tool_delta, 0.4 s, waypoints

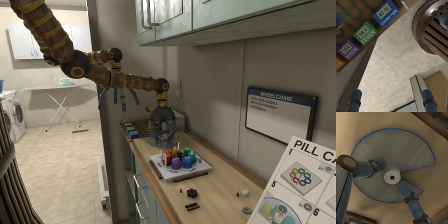R -38 418 1044, 0 100 0, 99 0 13, 40, tips 0 -30 178, 144 0 160, 0 30 179, -146 0 158. L -293 257 1175, 0 100 0, 43 0 -90, 195, tips 0 110 179, 110 0 179, 0 -110 179, -110 0 179. Base. Camera 457, -1 25 97, 100 3 0

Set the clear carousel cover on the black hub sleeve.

R500500500500500500471t500510501i503500497m500491500r500500500 L500500500500500500500 B500500500
